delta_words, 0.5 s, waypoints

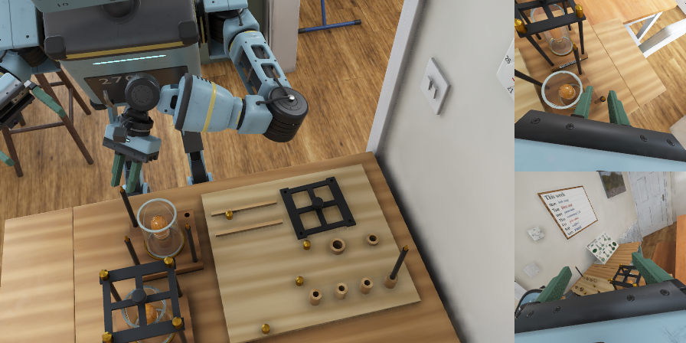R -397 685 588, 77 7 -63, -63 20 -75, 110. L -299 924 649, -28 78 -56, -90 0 44, 28. Base. Camera 1134, -1 81 59, 100 1 0

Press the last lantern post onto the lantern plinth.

R right 1 L right 184 up 23 near 47 ccw 18 open 6 B500500500
